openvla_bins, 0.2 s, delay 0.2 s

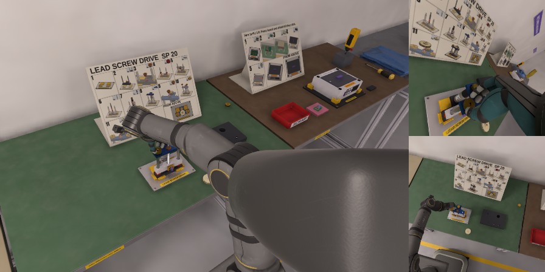R -149 37 908, -9 74 66, 40 -58 71, 20, tips 13 23 104, 21 56 106, 6 56 105. Base. Camera 788, 9 -74 -66

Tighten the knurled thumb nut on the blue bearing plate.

128 129 128 133 74 81 18 126 115 134 129 134 130 128 133 131 128 128 128
